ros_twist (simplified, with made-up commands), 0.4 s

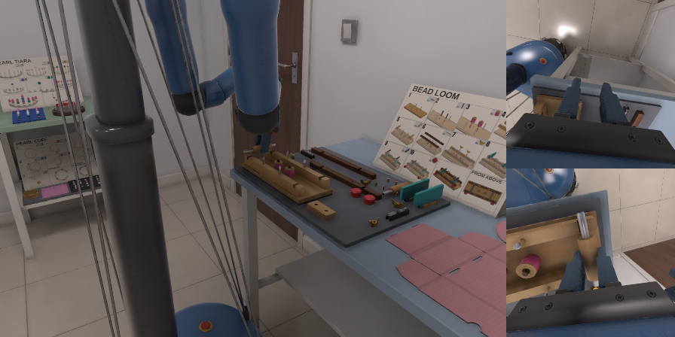R 354 198 85, 0 22 -98, -1 98 22, 23. L 421 327 119, 0 0 -100, 100 -1 0, 32. Base. Camera -270 -829 515, 46 80 -39, 86 -51 -2

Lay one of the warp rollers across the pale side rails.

right_twist: {linear: {x: -0.002, y: 0.000, z: -0.003}, angular: {x: 0.00, y: 0.00, z: 0.00}}
right_gripper: {position: 0.000}
left_twist: {linear: {x: 0.000, y: 0.000, z: 0.000}, angular: {x: 0.00, y: 0.00, z: 0.00}}
left_gripper: {position: 0.032}
cmd_vel: {linear: {x: 0.000, y: 0.000}, angular: {z: 0.000}}
